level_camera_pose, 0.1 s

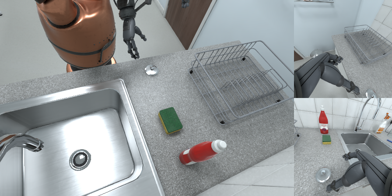R 34 448 485, 58 81 -9, -33 13 -94, 81, tips 13 -10 103, 20 89 104, 5 90 105, -8 34 55. L 179 329 649, -1 66 -75, -87 -37 -32, 81, tips 13 10 103, 18 -89 104, 3 -89 105, -11 -90 102. Camera 738, 12 87 48, 99 -14 0
R509612371558581491467513406081t500500500i500500500m500500500r500500500 L545582412499566425413463468081t500500500i500500500m500500500r500500500

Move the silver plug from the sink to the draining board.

R508611371558581491467513406081m499500500
